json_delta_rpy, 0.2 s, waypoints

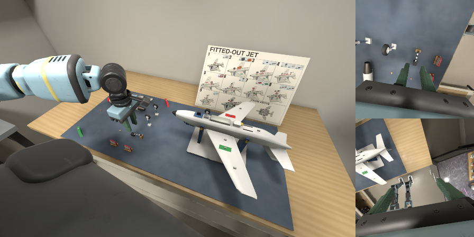R 421 -304 363, 0 0 -100, 0 -100 0, 110. L 417 376 77, 0 0 -100, -99 -12 0, 28. Base. Head 29 46. Camera 191 39 492, 61 33 -72, 48 -88 0

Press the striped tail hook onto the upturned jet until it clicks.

{"right": {"position": {"x": 0.0, "y": -0.1, "z": 0.1}}, "left": {"position": {"x": -2.6, "y": 7.6, "z": -13.3}, "rotation": {"roll": 0.1, "pitch": 0.0, "yaw": 0.1}}, "base": {"forward": 0.0, "left": 0.1, "turn_left": 0.0}, "head": {"pan": -0.1, "tilt": -0.1}}
